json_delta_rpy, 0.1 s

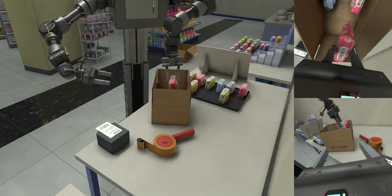R 524 -282 1047, 18 96 -21, 98 -18 0, 99. L 580 65 1026, 33 -1 -94, 38 92 12, 44. Base. Camera 1537 -342 1494, -84 23 -49, 26 97 0

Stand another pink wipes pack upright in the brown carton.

{"left": {"position": {"x": 3.6, "y": 3.2, "z": -19.6}, "rotation": {"roll": 0.8, "pitch": -0.5, "yaw": -0.2}, "grip": 0.31}}
